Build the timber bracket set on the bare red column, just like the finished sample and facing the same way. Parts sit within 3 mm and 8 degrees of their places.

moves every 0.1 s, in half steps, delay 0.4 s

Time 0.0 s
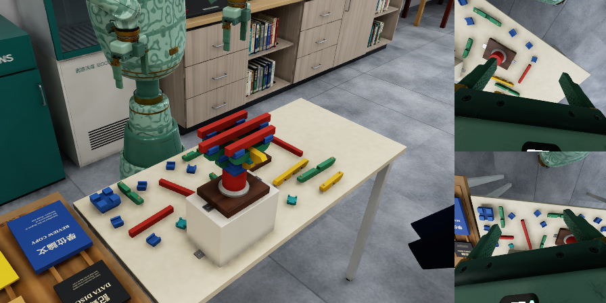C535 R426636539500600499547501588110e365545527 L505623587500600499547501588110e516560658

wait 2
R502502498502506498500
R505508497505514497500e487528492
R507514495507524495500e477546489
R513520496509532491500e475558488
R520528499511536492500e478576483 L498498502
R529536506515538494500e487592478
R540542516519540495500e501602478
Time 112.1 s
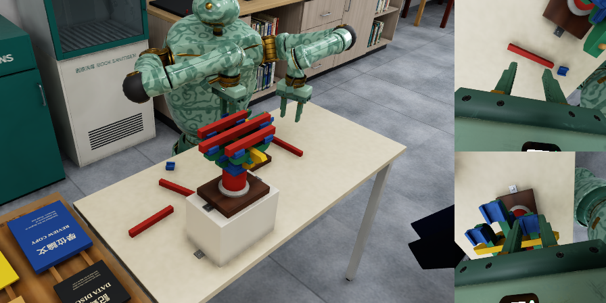C535 R499670539501600499433501575028e432636527 L555677558499600499416500555045e603622612

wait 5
R500500502500500500511
hold
R500496502
R500480502
R496464499500500500506
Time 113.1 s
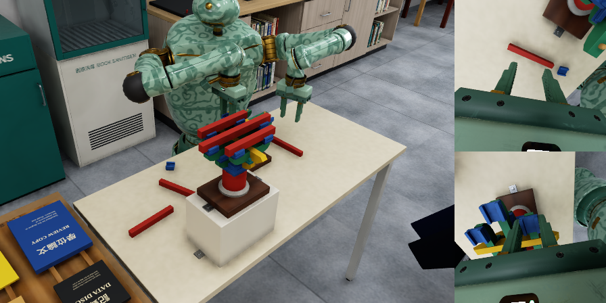C535 R499670539501600499433501575031e432636527 L555677558499600499416500555045e603622612

R473464494500506500500
R441476485500514500500
R418500480500524500500
R406524476500532500500
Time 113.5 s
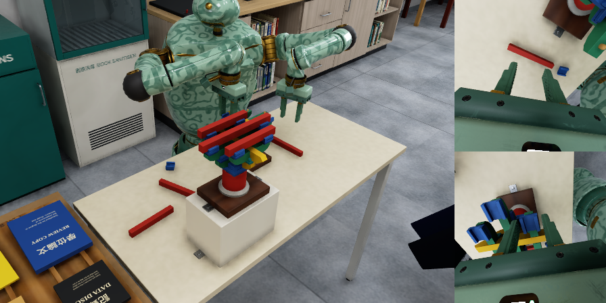C535 R499667539500600500433501574046e432635527 L555677558499600499416500555045e603622612

R405542474500534500500
R408552477500536502500
R414562479502536502500
R420570480502536500500
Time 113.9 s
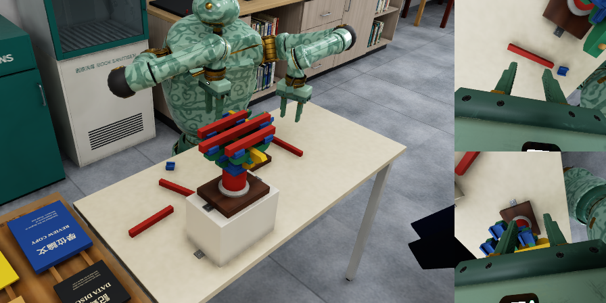C535 R483665535501600499447501585045e416635529 L555677558499600499416500555045e603622612

R428578481500536500500
R438584485500534502500
R455584489500530502500
R469580491500526502500
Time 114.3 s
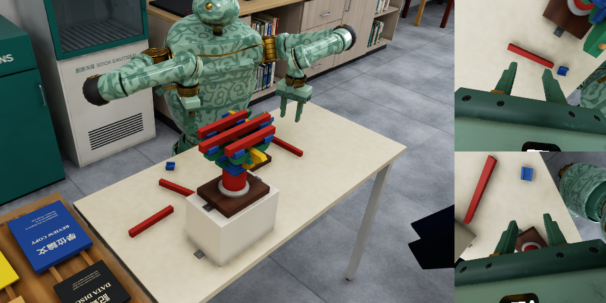C535 R466677531501600500469500595045e400643533 L555677558499600499416500555045e603622612

R482564495500518500500
R492546499498510500500
R498526502
R500508502500502500500
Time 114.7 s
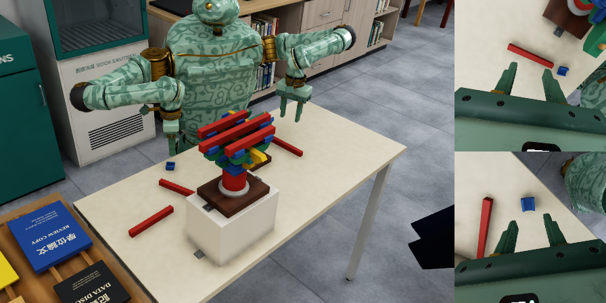C535 R453696528500600500493500600045e386653541 L555677558499600499416500555045e603622612

hold
hold
R498512500500502500500
R498526498500506500500
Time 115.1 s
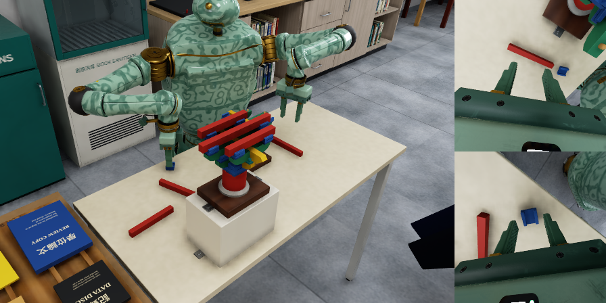C535 R452705527500600500500500600045e383658543 L555677558499600499416500555045e603622612

R500528500
R500522502
R500514502
R500506500
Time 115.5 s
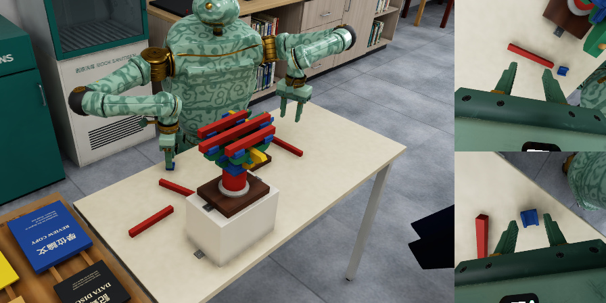C535 R452707527500600500502500600045e383658544 L555677558499600499416500555045e603622612

R500502500
hold
hold
R500498502500500500460
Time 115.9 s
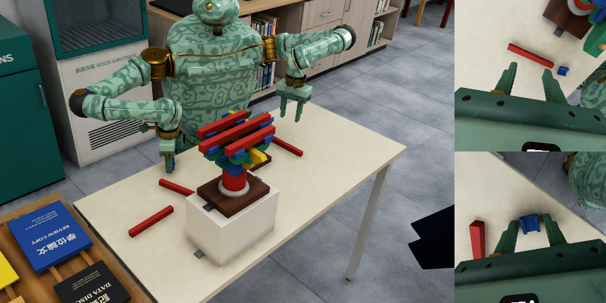C535 R452711527500600500503500600045e382661544 L555677558499600499416500555045e603622612

R500498502500500500460
R500498500498500500472
hold
R500496502500500500500
R500482502
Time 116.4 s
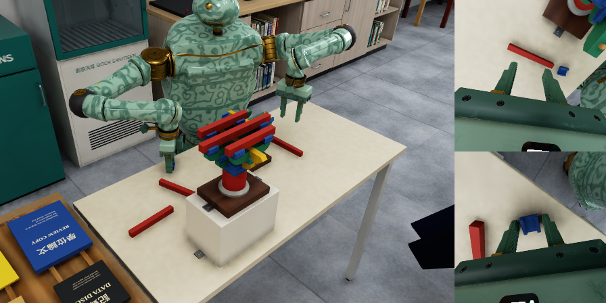C535 R452711527500600500503500600028e382661544 L555677558499600499416500555045e603622612

R500464502
R501444504500496500500e503472494
R505428511500490500500
R513418522500484500500
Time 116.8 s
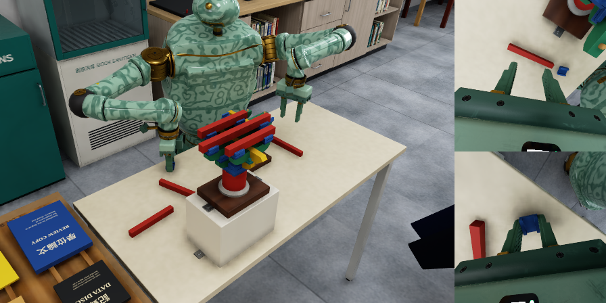C535 R452711527500600500503500600028e382661544 L555677558499600499416500555045e603622612

R521414533500480500500
R532418543500476500500
R541426550502474502500
R549434554502476502500
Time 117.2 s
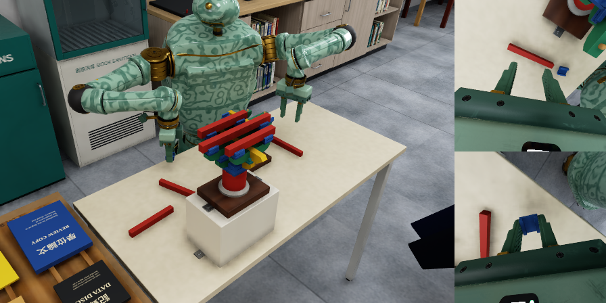C535 R452699528501600499500501600028e383655543 L555677558499600499416500555045e603622612

R557440553502476500500
R565448552500476498500
R571454551500476498500
R578460548502474500500
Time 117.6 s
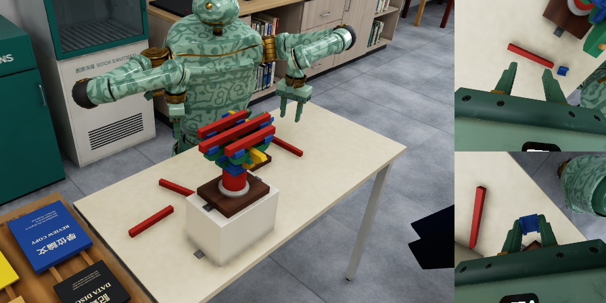C535 R459682537500600499482501598028e391648537 L555677558499600499416500555045e603622612

R583466540502474500500
R588474535500476498500
R591480527500476498500
R594486520500476498500
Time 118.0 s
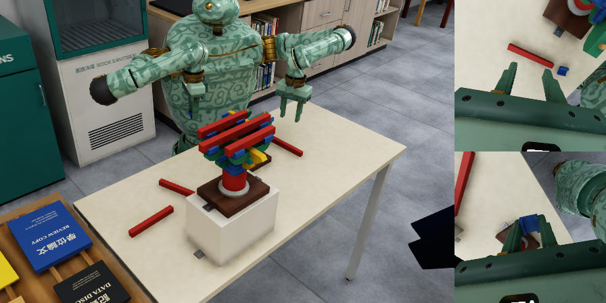C535 R473670548500600499465501594028e409640530 L555677558499600499416500555045e603622612

R595492512500476498500
R589502503498480498500
R579508497498484498500
R557514494500490498500
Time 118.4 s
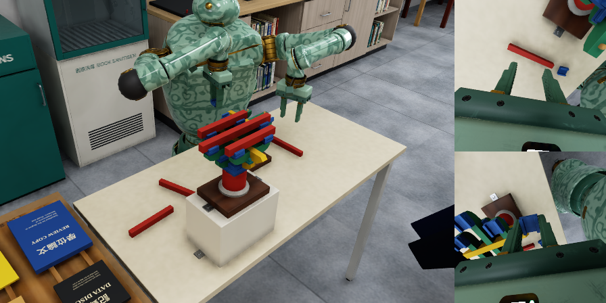C535 R492664555500600500447500585028e432633528 L555677558500600499416500555045e603622612

R537518493
R517514496498498498500
hold
R500500500500500498500
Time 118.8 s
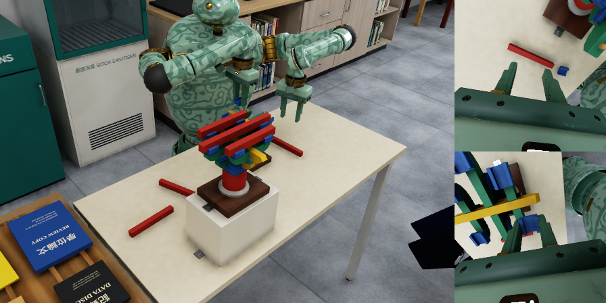C535 R512663556500600500435500576028e449630530 L555677558499600499416500555045e603622612

hold
hold
R500504502
R502508502502498500500
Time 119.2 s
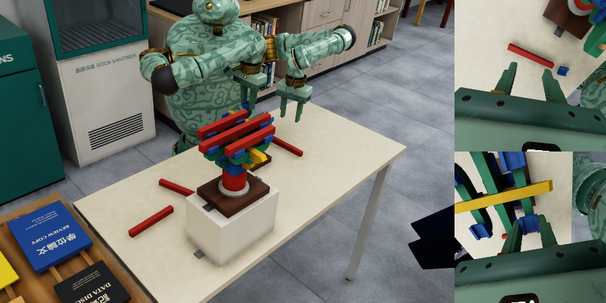C535 R516666555500600499433501574028e453631531 L555677558499600499416500555045e603622612

R502510502
R500508502
R500508502
R500506500498502500500
